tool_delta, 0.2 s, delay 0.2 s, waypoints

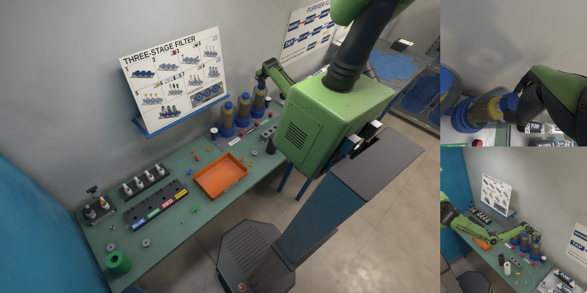R 277 786 1144, 26 96 10, -34 0 94, 22, tips 16 22 124, 15 73 125, 6 45 63, -10 42 56. Base. Camera 1010, 3 77 64, 100 -3 0

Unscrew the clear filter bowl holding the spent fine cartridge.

R501499501488478471484t501516497i501483496m500500500r500499500 B500500500
